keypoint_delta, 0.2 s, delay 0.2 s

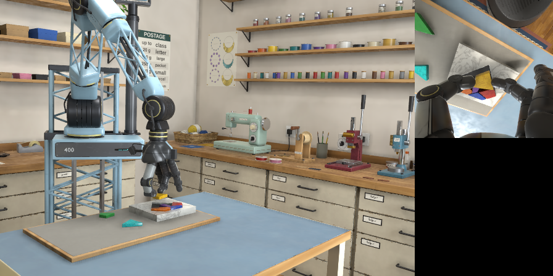R -151 330 1320, 0 100 -1, 35 1 94, 30, tips 0 -29 157, 30 110 168, 0 25 160, -30 110 169. Camera 1254, 0 11 99, 100 -4 0

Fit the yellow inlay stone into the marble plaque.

R497512499508500516497499488t500501499i500500500m500497499r500500500
